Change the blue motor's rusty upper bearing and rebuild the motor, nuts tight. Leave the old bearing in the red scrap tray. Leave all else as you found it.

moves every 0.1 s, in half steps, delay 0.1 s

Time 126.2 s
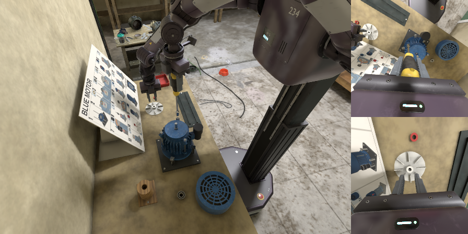C548 R459687449501600500597499524026e510569476 L496614389504600499552497415033e544509340

L501498501500618500500e497504511
L501498501500618500500e497504509
L504498501500618500500e497502506
L507498501500618500500e502500504
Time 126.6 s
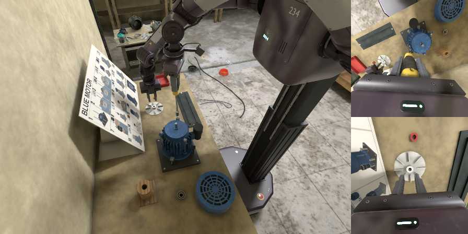C548 R459687449501600500597499524026e510569476 L496615389502600496465497406033e545508343

L506498500500616500500e501498501
L506496500501616499500e501498501
L506496500501618499500e504494501
L506500497500618500500e503498497
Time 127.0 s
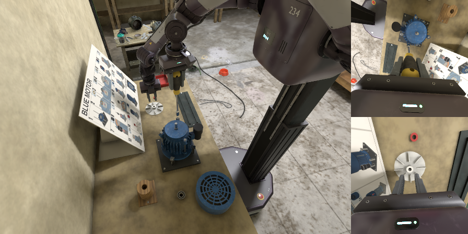C548 R459687449501600500597499524026e510569476 L496614390498600496410497457033e546507342

L506498497500618500500e503496497
L507498498500618500500e504494498
L506498497500618500500
L506500497500612500500
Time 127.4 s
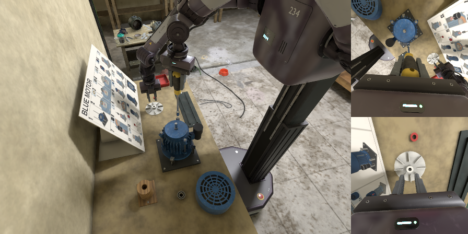C548 R459687449501600500597499524026e510569476 L497614390496600499410497544033e547505341

L506506497500572500500
L504516498500526500500
L503514497
hold
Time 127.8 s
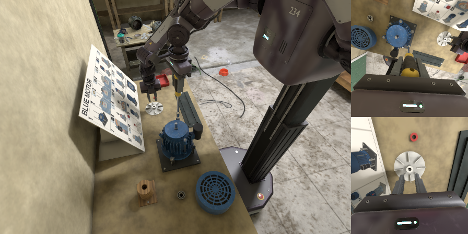C548 R459687449501600500597499524026e510569476 L497616389496600501456497590033e549503344

hold
hold
hold
hold
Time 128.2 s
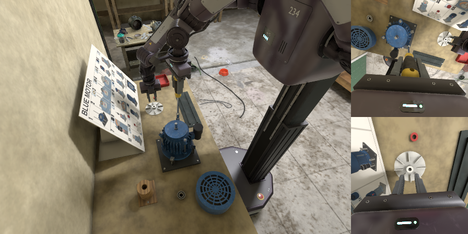C548 R459687449501600500597499524026e510569476 L497617389496600501456497590033e549504344

L501500501501452501500e480524486
L499504501501402501500e467542471
L500504497500384500500
L503500497500382500500
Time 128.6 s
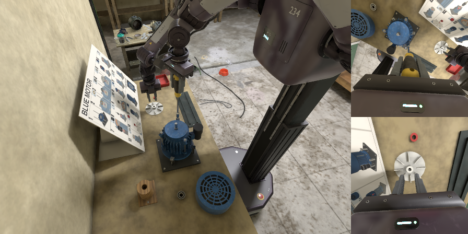C548 R459687449500600500597500524026e510569476 L497618390495600500427497569033e545508340

L503498500500382500500
L503498497500384500500
L501498496500384500500
L500498497501382501500
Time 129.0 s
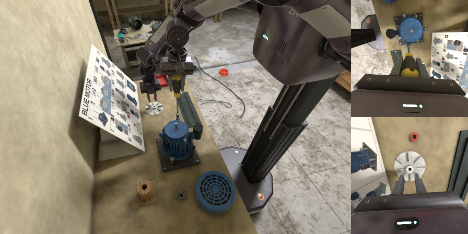C548 R459687449501600500597499524026e510569476 L497618390498600497401497486033e541515337

L501500496500382500500e484530499
L501500496500382500500
L501498499499384501500
L503498497499384501500e492522500
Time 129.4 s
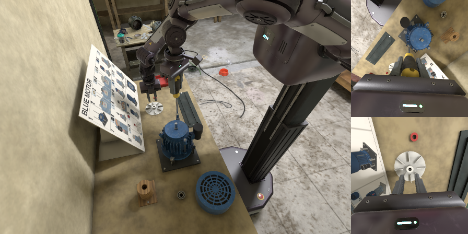C548 R459687449501600500597499524026e510569476 L496618389501600496449497414033e537522335

L506498497500382500500e499506501
L506496497500382500500e500500500
L508496497500382500500e497508494
L508498497500384500500e498508490
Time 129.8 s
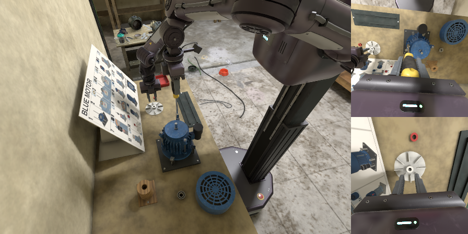C548 R459687449501600500597499524026e510569476 L496618389504600498535497406033e537524333

L507500496500384500500e497512486
L505498494500382500500e497512486
L507498496500382500500e497514486
L508498497500382500500e497516486
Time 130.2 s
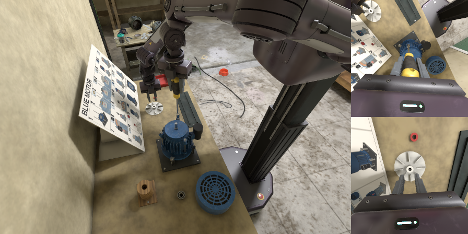C548 R459687449501600500597499524026e510569476 L497618388504600501595497468033e536526329

L507498498500382500500e498510487
L504498498500382500500e498510490
L504498498500382500500e500506494
L506500500500382500500e497512497
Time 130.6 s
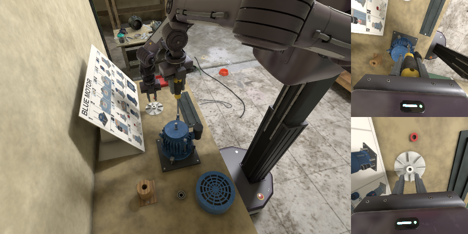C548 R459687449501600500597499524026e510569476 L497618388501600504584497554033e536528326

L501498501500384500500e499504501
L501498501500392500500
L501496499500432500500e496508504
L503498497500474500500
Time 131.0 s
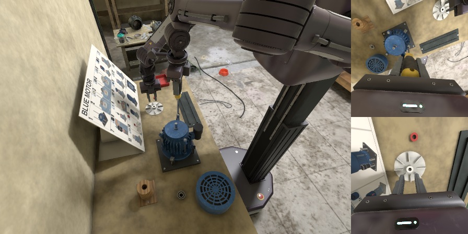C548 R459687449501600500597499524026e510569476 L497618389498600503514497599033e536529325

hold
hold
L504486498
L503476500501508501500
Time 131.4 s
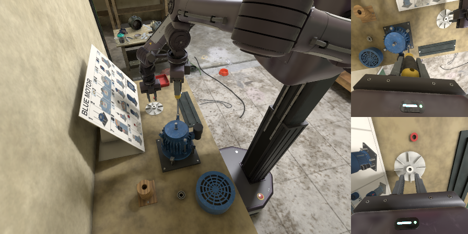C548 R459687449501600500597499524026e510569476 L497618389498600503502497600033e536530325

L503478497500546500500
L504488496500588500500e507474510
L503494497500606500500e508472515
L501496496500608500500
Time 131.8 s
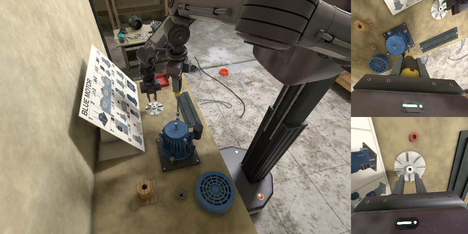C548 R459687449501600500597499524026e510569476 L497614389499600504527497596033e537526325

L501498496500608500500e506474522
L503498497500608500500
L503498497500608500500
L503498497500608500500e511474532
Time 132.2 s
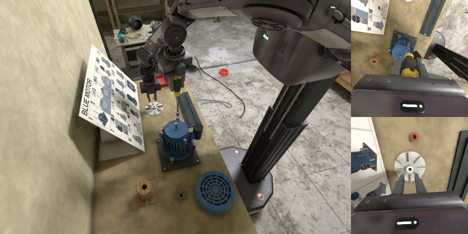C548 R459687449501600500597499524026e510569476 L497614388503600503593496537033e539519329

L503498497500608500500
L501498499501610501500
L501496499501610501500e514472538
L501498499500608500500
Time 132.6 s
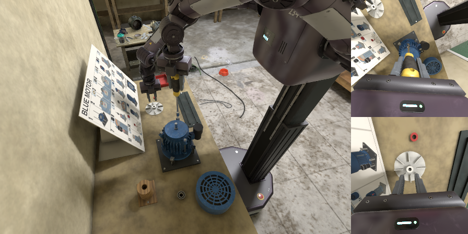C548 R459687449501600500597499524026e510569476 L496614388505600501594496466033e542514335

L501498499499608501500
L503498500501608501500e505490524
L503498500501608501500e499502510
L501498499500610500500e496506507
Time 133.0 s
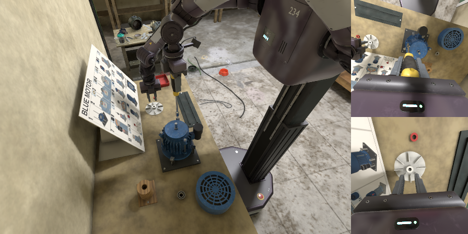C548 R459687449501600500597499524026e510569476 L496614388503600497529496404033e545508342

L504498498500610500500e497504509
L504498501500610500500e499500504
L504498501500610500500e500500506
L506496500500608500500e502498504
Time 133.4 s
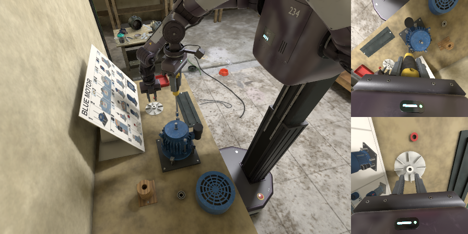C548 R459687449501600500597499524026e510569476 L496614389500600496448496414033e545508342

L506498500500608500500e503498500
L506498500500608500500e504496501
L504498498501608499500e501498499
L506498497501610499500e503496497
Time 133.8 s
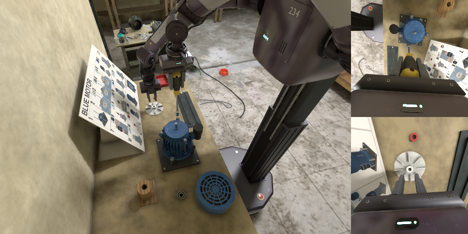C548 R459687449501600500597499524026e510569476 L496614389497600497402496480033e547506342

L506498497500610500500e503496497
L506498497500608500500e500498497
L506498497500608500500e501498499
L506500497500602500500
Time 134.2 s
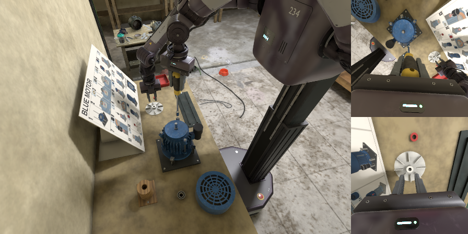C548 R459687449501600500597499524026e510569476 L497614389496600500419497559033e548505341

L504510498500564500500
L504520498500522500500
L503516497
L501506499
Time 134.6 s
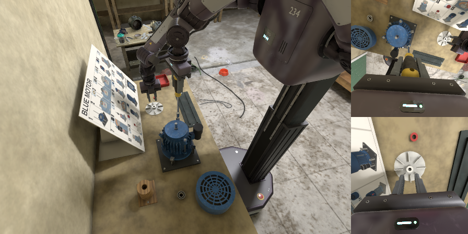C548 R459687449501600500597499524026e510569476 L497617389497600502457497590033e548504342

hold
hold
L504496498500452500500
L501498499500402500500
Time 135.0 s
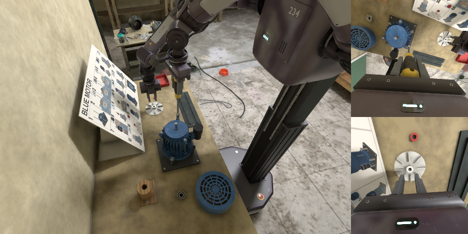C548 R459687449501600500597499524026e510569476 L497618389497600502456497590033e548505342

L501500499500384500500
L501498499500382500500
L501498499499382501500
L501498499499384501500
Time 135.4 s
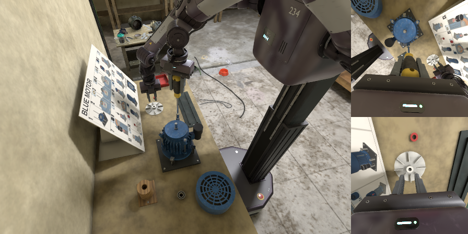C548 R459687449501600500597499524026e510569476 L497618389497600499405497530033e544510338

L501498499500384500500
L503498497500382500500
L503498494500382500500
L501498496500382500500
